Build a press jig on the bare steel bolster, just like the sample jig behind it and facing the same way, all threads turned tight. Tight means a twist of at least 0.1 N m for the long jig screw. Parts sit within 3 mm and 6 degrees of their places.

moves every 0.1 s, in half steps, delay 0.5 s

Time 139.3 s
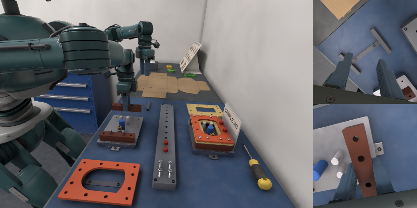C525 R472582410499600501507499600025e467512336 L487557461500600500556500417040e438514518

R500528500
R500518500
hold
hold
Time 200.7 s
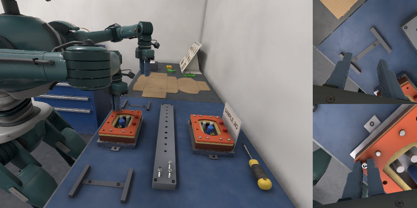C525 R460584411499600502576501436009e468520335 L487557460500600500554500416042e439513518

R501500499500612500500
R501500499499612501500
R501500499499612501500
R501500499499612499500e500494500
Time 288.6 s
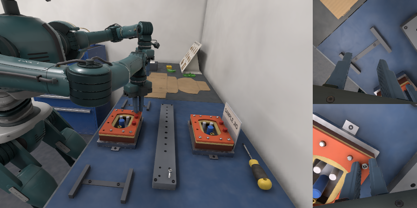C525 R484584409499600501577500564014e467528335 L487557460500600500554500416042e439513518

R500500500500388500500
R500500500500388500500
R500500500501388501500
R500500500501390501500
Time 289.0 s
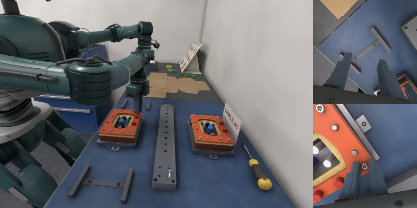C525 R484584409499600501532499595014e467528335 L487557460500600500554500416042e439513518

R501500499500388500500
R501500499500388500500
R500500500500390500500
R500500500500390500500
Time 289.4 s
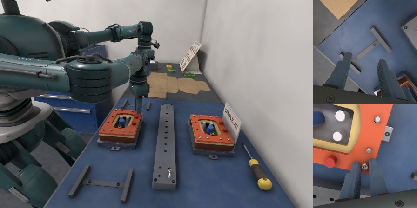C525 R484585409499600501451499587014e467527335 L487557460500600500554500416042e439513518

R500500500500390500500
R500500500501390501500
R500500500501388501500
R500500500500388500500
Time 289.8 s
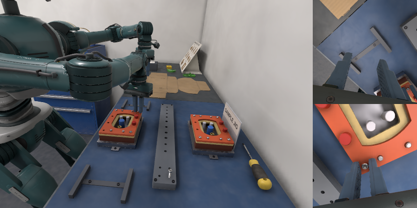C525 R484584409499600500403499522014e467526335 L487557460500600500554500416042e439513518

R500500500500390500500
R500500500500388500500
R500500500500388500500
R500500500500388500500
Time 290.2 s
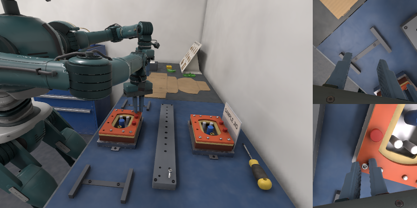C525 R484585409500600500417500444014e468525335 L487557460500600500554500416042e439513518

R500500500500396500500
R500500500500436500500
R500500500500476500500
hold
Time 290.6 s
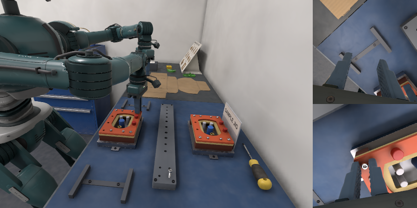C525 R484585409500600501486501401014e468524335 L487557460500600500554500416042e439513518

R500500500500500500486
hold
hold
hold
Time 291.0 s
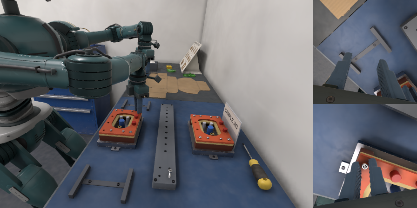C525 R484585409500600501553501415014e468524335 L487557460500600500554500416042e439513518

R500500500500508500500
R500500500500548500500
R500500500500588500500
R500500500500608500500
